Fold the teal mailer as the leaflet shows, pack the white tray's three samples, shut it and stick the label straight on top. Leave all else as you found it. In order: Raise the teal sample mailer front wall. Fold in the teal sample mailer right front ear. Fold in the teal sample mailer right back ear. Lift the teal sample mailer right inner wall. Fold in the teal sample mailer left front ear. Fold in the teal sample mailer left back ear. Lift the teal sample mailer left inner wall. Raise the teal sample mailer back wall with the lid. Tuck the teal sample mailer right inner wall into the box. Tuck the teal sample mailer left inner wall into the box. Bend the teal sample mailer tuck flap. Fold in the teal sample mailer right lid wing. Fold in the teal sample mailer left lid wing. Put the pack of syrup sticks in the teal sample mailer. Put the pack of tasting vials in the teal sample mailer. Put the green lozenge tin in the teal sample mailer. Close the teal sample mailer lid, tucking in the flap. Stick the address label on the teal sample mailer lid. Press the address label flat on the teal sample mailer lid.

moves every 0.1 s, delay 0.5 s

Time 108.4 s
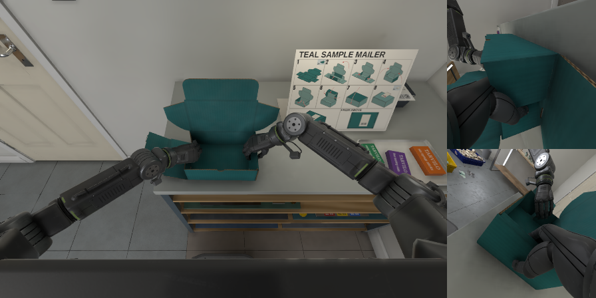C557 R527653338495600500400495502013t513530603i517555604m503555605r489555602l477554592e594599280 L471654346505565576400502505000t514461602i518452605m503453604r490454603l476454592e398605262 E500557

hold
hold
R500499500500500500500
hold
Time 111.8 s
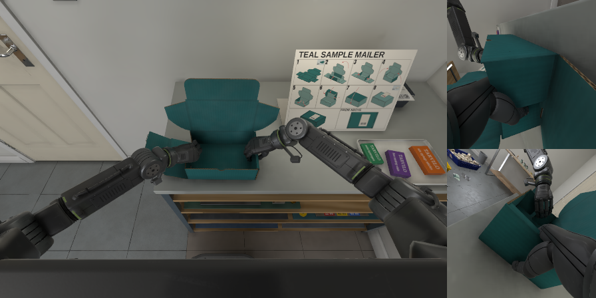C557 R527658340486599502401486501010t512528604i518551604m504550604r490551602l477551592e592602280 L471654346504565576400501504000t513462602i518452605m503453604r489455603l476454592e399605263 E500557

R501497499499500498500t500493500i500506500m500506500r500506500l501507500
R501486499499500495500t500499500i500501500m500501500r500501500l500501500
R499475499499500493500t500495500i500505500m500505500r500505500l500505500
R498465499499500492500t500494499i500507499m500507499r500507500l500506500
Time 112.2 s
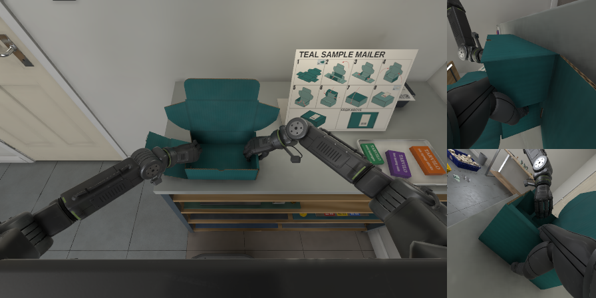C557 R527657339485599501401485501019t512524605i518555606m504555605r490555602l476556592e592602280 L471654346504565576400501504000t513462602i518452605m503453604r489455603l476454592e399605262 E500557

R497458498499502494500t500493500i500508499m500508500l500507500 Lr500502499
R497454497500506496500t500496500i500506499m500506500
R496452497500510499500m500502500
R495455498500512500500i500499500m500499500
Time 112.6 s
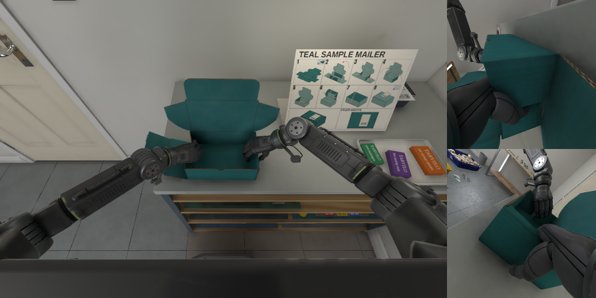C557 R526655339488599501401488501027t513520605i518559606m504559606r490559603l477561592e593600280 L471653346504565576400501504000t513462602i518452605m503453604r489455602l477454592e398605262 E500557

R495468499m500498500
R497483499499505500500
hold
R500498500500501500500i500499500m500499500
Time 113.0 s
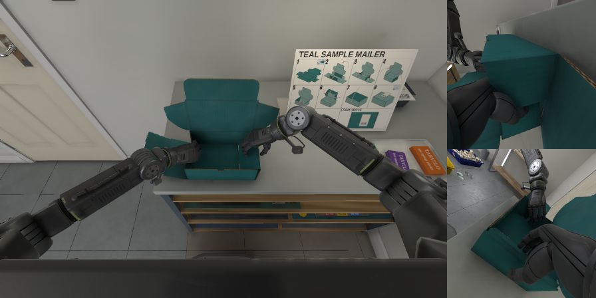C557 R526642338495600501400495505042t512513605i518568605m504568605r490566603l477567592e597595281 L471654346504565576400501504000t513462602i518452605m503453604r489455602l477454592e398605262 E500557

Lt501479489m501506497r501501500
hold
R503492499t500494500i500506500m500506500r500506500l500506500
R510478499t500493500m500507500l501504500
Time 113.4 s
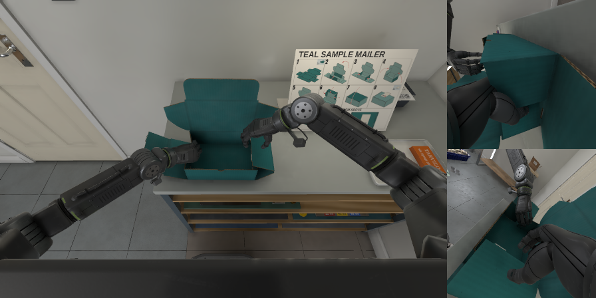C557 R525632338495600501401495514041t512513605i518566605m504566605r490566603l477568592e599593282 L471654346504565576400501504000t513462602i518452605m503453604r489455602l477454592e398605262 E500557

R519473499501502504500t500495500i500504500m500504500r500504500l500504500e518485493
R525480499502506510500t500496500i500504500m500504500r500504500l501502500
R529492499504510516500t500496500i500504500m500504500r500504500l500504499
R531499499505513520500t500496500i500504500m500504500r500504500l500504499
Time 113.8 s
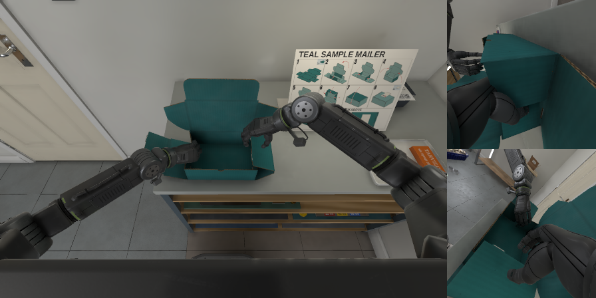C557 R525632338495600501401495515040t512513605i518566605m504566605r490566603l477568592e599593282 L471654346504565576400501504000t514462602i518452605m504453604r490455603l477454592e398605262 E500557

R530503499506513521500t500496500i500504500m500504500r500504500l500504499
R526507499506513521500
R520513499507512521500
R512521499508511522500
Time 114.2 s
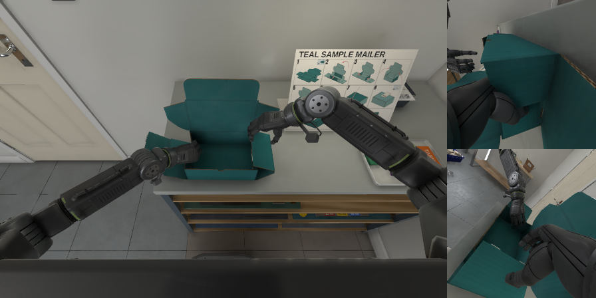C557 R530625338489599503402488518054t512506605i518572605m504572605r490573603l477574592e604589279 L471654346504565576400501504000t514462602i518452605m504453604r490455603l477454592e398605261 E500557

R506527498509510522500
R502531498509510522500
R498535498509510521500
R492541498510508520500
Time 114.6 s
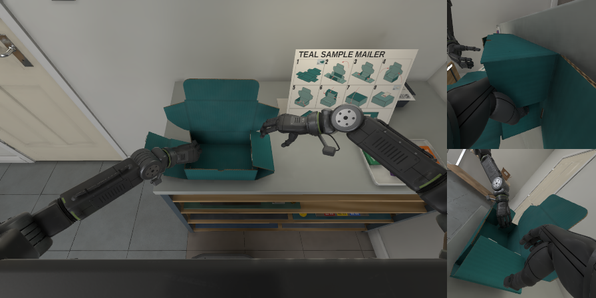C557 R539626338464592513413462531063t512502605i518577605m504577605r490578603l477577591e612590264 L471654346504565576400501504000t514462602i518452605m504453604r490455603l477454592e398605262 E500557

R487535498509506516500
R483519499
R483502500503501504500t500501500i500498500r500498500l499500500 Lt501478488
R484494500501497501500t500507501i500495501m500498500
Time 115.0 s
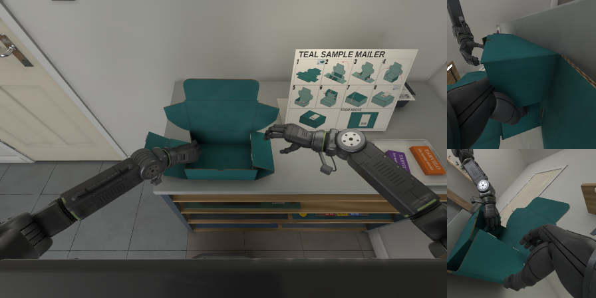C557 R540633338447581525427441535063t512502605i518577605m504577605r490578603l477577591e609598256 L471654346504565576400501504000t514462602i518452605m504453604r490455603l477454592e398605262 E500557

R484492500500495500500t500501500i500497500m500497500r500497500l500499501
R484493500500493500500t501509500i500495500r500495500l500496500 Lr499500500
R484494500500492500500t501517499i500492500m500496500
R484496501500492500500t502528496i499486499m500494499l500498500
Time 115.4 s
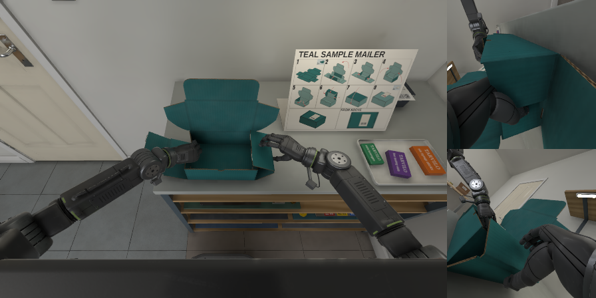C557 R536643339436568535440427533063t512502605i518577605m504577605r490577603l477577591e596613249 L471654346504565576400501504000t514462602i518452605m504453604r490455603l477454592e398605262 E500557

R484497501500492499500t501520497i500491499
R483499501499491497500t499489500i500505500m500498500r500499500e499495519 Lt501479489m500505498r501504498
R486501501497491492500i500506501m500498501r500496500l500497500
R489504501495492486500t500482501 Lm500505497r501502499
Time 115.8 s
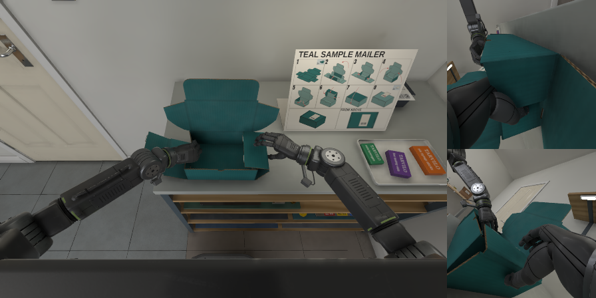C557 R531640338433568531439427529050t513510605i518570605m504574605r490572603l477572592e595613252 L471654346504565576400501504000t514462602i518452605m504453604r489455603l477454592e398605262 E500557

R493507501494493481500t501493500i500498500m500496500r500495500l500496500
R495510501493494478500t501499500l500497500
R497512501494494477500t501499500i500495500m500495500r500495500l500495500
R498515501494494476500t501506500i500498500m500499500r500495499l500495500
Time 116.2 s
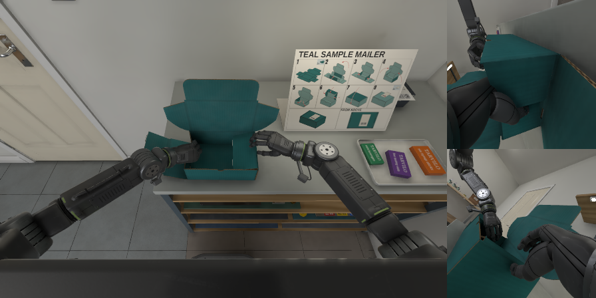C557 R525640339433570524434429523043t512513604i517567605m504569605r490570603l477572592e595612257 L471654346504565576400501504000t514462602i518452605m504453604r489455602l477454592e398605262 E500557

R498516501495493476500t501509500i500497500
R498516501495493477500t501511499i500497499m500499499r500497500l500498500
R499515501496492479500t500509499i500496499m500497499r500499500l500496500
R501514500497491482500t500507500i500496500m500496500l500495500
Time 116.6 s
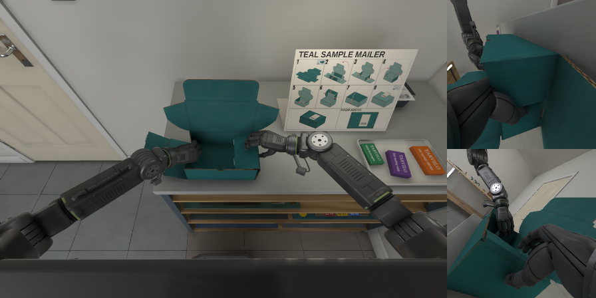C557 R524644339449585514418447522047t512506604i517565605m504565605r490565603l477567592e598606265 L471654346504565576400501504000t514462602i518452605m504453604r489455602l477454592e398605262 E500557

R502512500498491486500t500506500i500496500m500496500r500499500
R503510500498491490500t500506499i500495499m500496500l500496500
R503507500499491492500t500508499i500494499m500495500r500499500l500499500
R503506500499492493500t500508498i500494499m500495499r500499500l500499500
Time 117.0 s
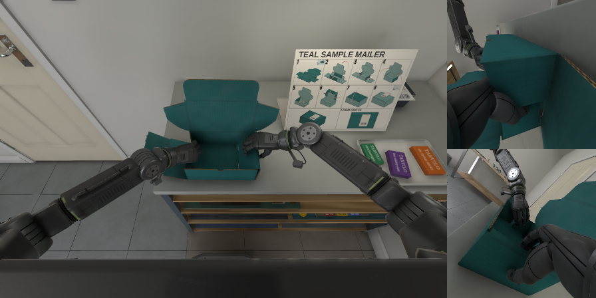C557 R524648339469595506407468518036t513514604i517561605m504564605r490562602l477563592e598602272 L471654346504565576400501504000t514462602i518452605m504453604r489455602l477454592e398605262 E500557

R503505500500494493500t500507498i500494499m500495499r500498500l500499500
R502504500500495492500t501507498i500493499m500496499
R501502499500497493500t501506499i500493499m500496500r500498500
R500499499t500507499i500493499m500497500r500498500l500499500
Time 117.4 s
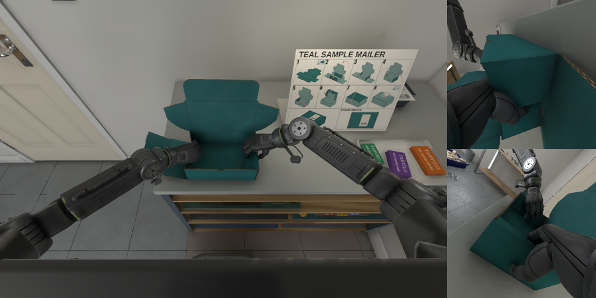C557 R525653339484599501402484508022t513523603i517556604m504558605r490561602l477558592e595600279 L471654346504565576400501504000t514462602i518452605m504453604r489455602l477454592e398605262 E500557

R499497499t500507498i500494498m500497500
R499496499t501509497i500492497m500496499r500498499l500499500 Lt501478488
R499495500t501511496i500491497m500496499r500498499l500499500
R500495500t501512496m500496499l500499500
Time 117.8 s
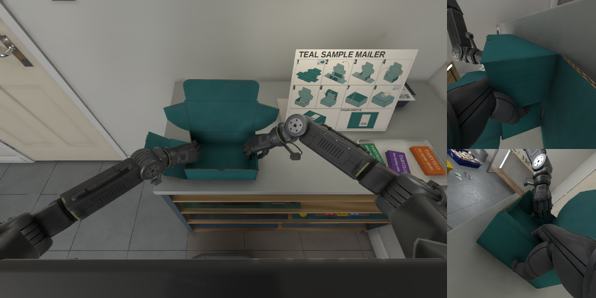C557 R527654339493600500400493502010t514530602i517550604m504553604r490559602l477557592e594598281 L471654346504565576400501504000t514462602i518452605m504453604r489455602l477454592e398605262 E500557

R500495499t501513495i499491497l500499500
Rt501515495i499489497m500495499r500499500l500499500
Rt501516494i499488496m500494498l500498500
Rt502517493i499487495m500493498r500499500
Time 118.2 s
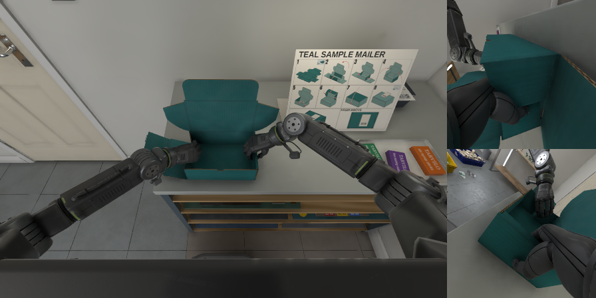C557 R527654339494600500400494501006t513531602i518549604m504550604r490557602l477556592e594598282 L471654346504565576400501504000t514462602i518452605m504453604r489455602l477454592e398605261 E500557

Rt502519491i499485494m500492497r500499500
Rt502520491i499484494r500499500l500498500
Rt503522490i499484493m501491496r500499500
Rt503523489i499483492r500498500
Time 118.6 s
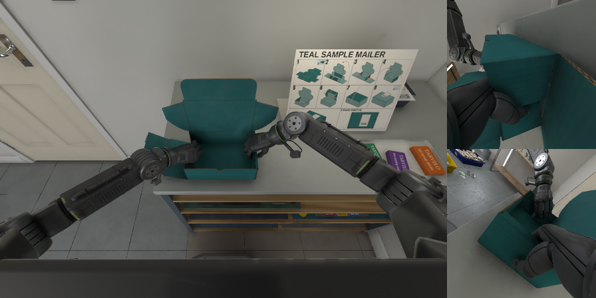C557 R527652339494600500400494501005t513532602i518548605m503549604r490556601l477555592e594598282 L471654346504565576400501505000t514462602i518452605m504453604r489455602l477454592e398605262 E500557

R500502501500499502500t503521490i501484493r500499500l500498500
R500507502500499506500t502517493i501486495m500492497
R500512502500498508500t500514495i498488496m500494498
R500514501501499508500t500512496i498490496l500499500
R500517500501500506500t500511496i499491496m500496498
R500520500500500503500t499510496i499492496
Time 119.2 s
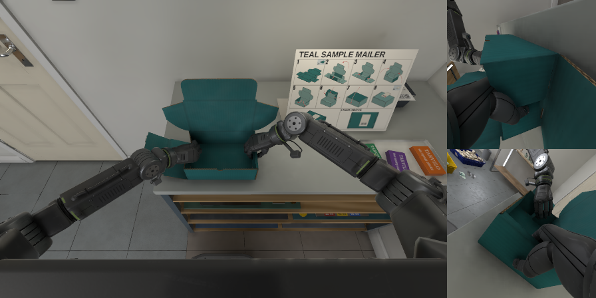C557 R527652339494600500400494501004t513532603i518547605m504548605r490554601l477552592e594598282 L471654346504565576400501505000t514462602i518452605m504453604r489455602l477454592e398605262 E500557

R500519500t500510497i499492497l500499500 Lt502478487r500501500
R500519500i499493498m500497499
R500521500i499494498r500501501
R501521500 Lr500501500
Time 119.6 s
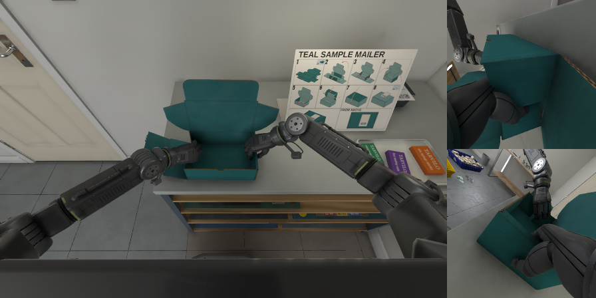C557 R526654340487599500401487500004t514530603i518547606m504547605r490553601l477550592e593599281 L470654346504565576400501504000t514462602i518452605m504453604r489455602l477454592e398605262 E500557

Rt501512496l500499500
Rr500499500 Lr500499500
R503513499
R503506499
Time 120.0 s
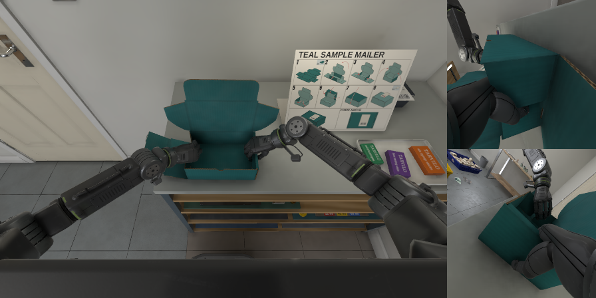C557 R526658340484599501401484499005t513528604i518546605m503546604r490553601l477549592e592601281 L471654346504565576400501504000t514462602i518452605m504453604r489455603l477454592e398605263 E500557

R503503499t500506499i500498500e502498501 Lt501479489i498521489r501505497
R502502499t500499500i500499500m500499500r500501500l500501500
R502503499t500499500i500501500m500501500r500502500
Rt500498500m500502500r500503500l500502500 Lt501478488r500502499
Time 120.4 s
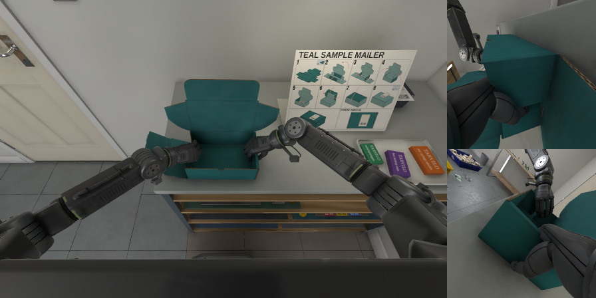C557 R526659341486599502401486500006t514526604i517544604m503545604r490554602l476548592e592602282 L471654347504565576400501504000t514462602i518452605m504453604r489454603l477454592e399605263 E500557

Rt500498500i500502500m500503500r500503500l500503500
Rt500498500i500503500m500503500r500503500l500504500
Rt500497500i500504500m500503500l500504500
Rt500499500i500506500m500506500r500500501l501505500
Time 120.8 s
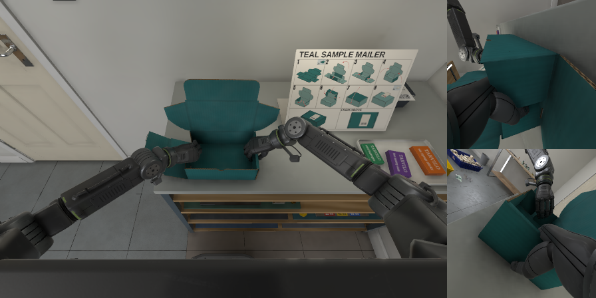C557 R526658340486599501401486500008t513525604i517545605m503545604r490554602l476548592e592600281 L471654346504565576400501504000t514462602i518452605m504453604r490455602l477454592e399605262 E500557

Rt500501500i500506500r500498500l501505500
Rm500504501
R502498499499500500500t500497500i500507501m500507501r500503500l501506500
R501489499499500497500t500494500i500508501m500508501r500506500l501507500
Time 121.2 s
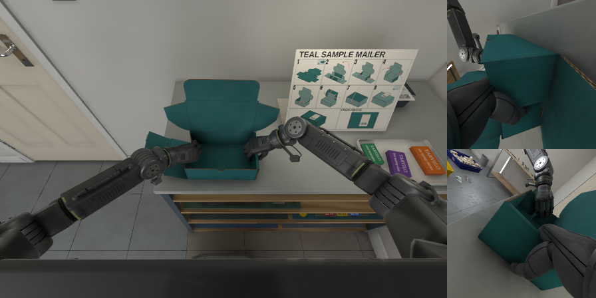C557 R526658340485599501401485499012t513523604i517547605m503548604r490557602l475551592e592600281 L471654346504565576400501504000t514462602i518452605m504453604r489455602l477454592e399605262 E500557

R500478499499500494500t500495500i500506500m500505500r500504500l501505500
R498468499500500492500t500493500i500507500m500507500r500506500l500507500
R497461499500502493500l500505500 Lr500501500
R497456498500504495500
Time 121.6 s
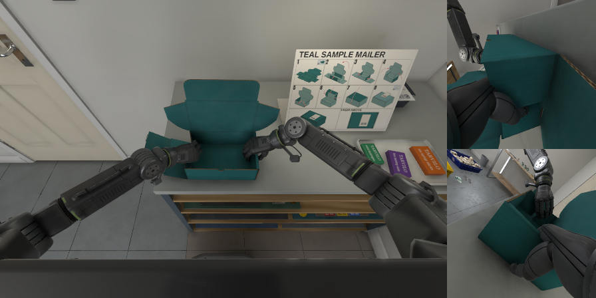C557 R526658340485599501401485499019t513523604i517554605m503554605r490556602l476557592e592600281 L471654346504565576400501504000t514462602i518452605m504453604r489455602l477454592e399605262 E500557

R496453498500508498500
R495452498500511500500
R495461498500511500500
R496475498
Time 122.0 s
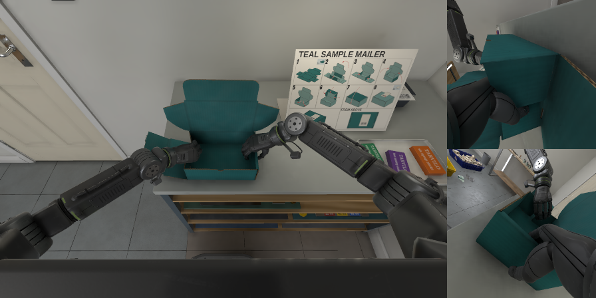C557 R526651339492600500400492500035t513516604i517563605m503563605r490563602l477566592e594596283 L471654346504565576400501504000t514462602i518452605m504453604r489455602l477454592e398605261 E500557

R498488499499504500500
hold
hold
hold
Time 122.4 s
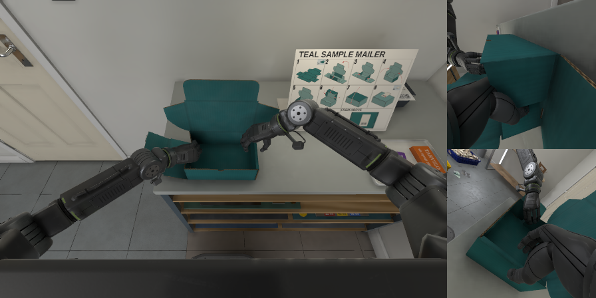C557 R525638339495600501400495507040t513513604i517565606m503566605r490565602l477567592e598592283 L471654346504565576400501504000t514462602i518452605m504453604r489455602l477454592e398605261 E500557

R487501499500506499500t500498500i500502500m500502500r500502500l500502500 Lt501483491i498517492m500504498
R475503498500513498500 L499500500499500500500t500494498i499506498m500501500r500501500
R463507498500519498500t500494500i500506500m500506500r500507500l500506500 L494486500491501498500t500501500i499500500m500499500r500499500l500499500
R459512499500521498500t500498500i500502500m500502500r500502500l500502500 L490469501481502496500t499501500i498499500m500498500r500498500l500498500
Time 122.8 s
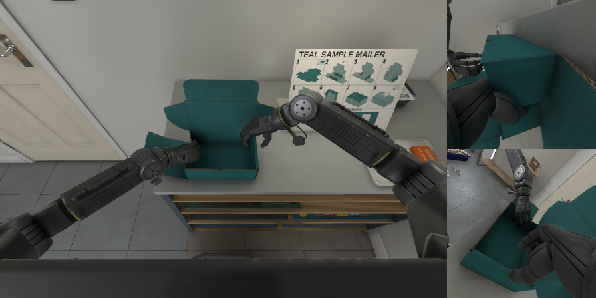C557 R524632339495600501401495514040t513513604i517565606m503566605r490565602l477568592e599591283 L471654346504565576400501504000t514462602i518452605m504453604r489455602l477454592e398605262 E500557

R462521499499520498500t500493500i500506500m500506500r500506500l501503500 L490448504473502496500t499501500i500498500m500498500r500497500l500497500
R469531499499517498500t500498500i500502500m500502500r500502500 L492437502467500497500t499501500i500497500m500498500r500498500
R481542498500515498500t500493500i500507500m500507500r500507500l500506498 L486434492464491497500t499507500i500494500m500494500r500493500l500495500
R490549498500513499500t500491500i500509500m500508500r500509500l500508497 L475440482462483495500i499498500m500497500r500494500l500494500
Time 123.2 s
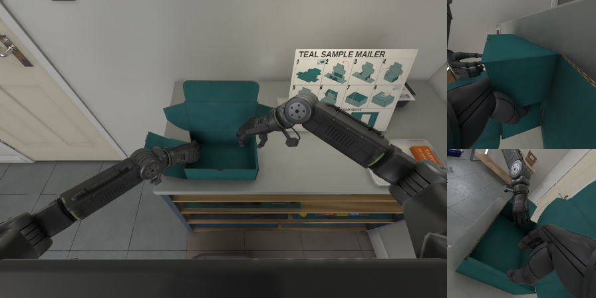C557 R518633339497600501403497524045t513511604i517568606m503568605r490568602l476571592e597592284 L470653345504567574400502504000t515463603i519451605m504452605r489455603l477454592e397604262 E500557

R496549498501511499500 L461455480463479493500t499509501i499496500m499496501r500493500l500493500
R498544498501509500500 L452471484466481490500t499505501i499500500m499499501r500498500
R500537498 L445484491473484488500t499503501
R500530499 L440491497480487488500r501501499l500501500
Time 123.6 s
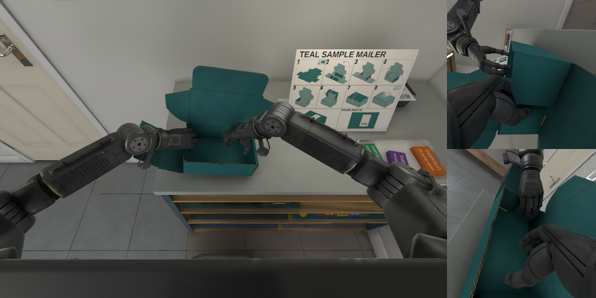C557 R509640338499600500409499542053t513507605i517572606m503573605r490573602l477574592e591597285 L468639346507584553400507504004t514466603i519449605m504450604r489452603l477451592e393595269 E500557

R501520499 L434497501489489489500t500497500i500501500m500501500
L431501504496490490500t500500501r500501500
Rm500502501 L433510505501491490500t500497500i500502500m500501500e487490476
L439521505504491488500t500501500i500501500
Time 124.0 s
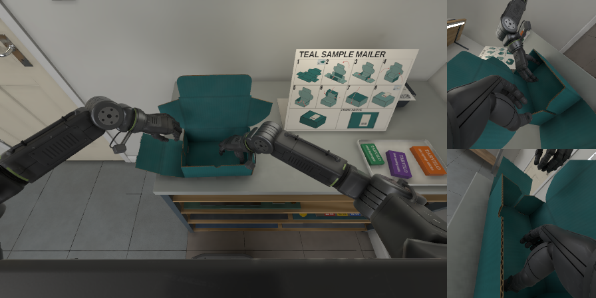C557 R506655338500600500415500553070t513498605i518581606m503580605r490581602l477581589e586604282 L456626339508598518403512480016t513474604i518445605m504446605r489445603l477443592e386585270 E500557

Rm501502501 L450538504507490485500t500501500
Rm501503501 L462554501509489481500
Rt500501500 L477566499512487478500
Rt500501500 L490569497513486478500
